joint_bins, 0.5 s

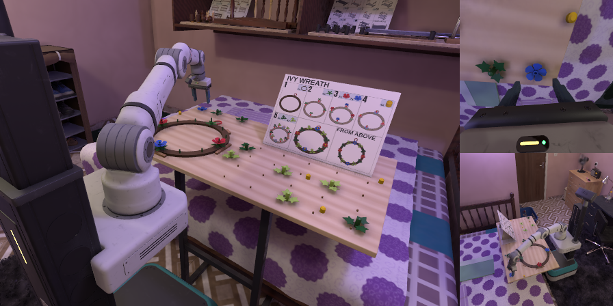R joints -26 64 37 -4 66 17, 784 332 80, 23 4 -97, -17 99 0, 67. Torso joints 375. Base. Camera -304 -523 506, 75 46 -47, 54 -84 4

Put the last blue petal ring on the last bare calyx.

128 129 137 128 117 129 154 128 128 128 128
